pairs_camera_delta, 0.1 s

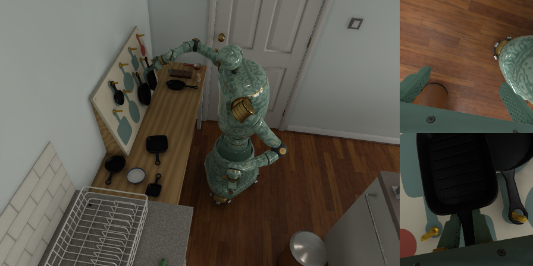R -355 -447 1968, -80 31 52, -15 73 -67, 19. L 185 350 1759, -6 67 74, 9 -73 68, 110. Base. Camera 2218, 4 -68 -73

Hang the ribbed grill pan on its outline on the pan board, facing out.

R: position x=+5 y=-10 z=+24 rotation rx=-0.6 ry=+0.6 rz=-0.5 grip=-19 | L: position x=+1 y=+0 z=+0 | base forward=+0 left=+0 turn_left=+0.0
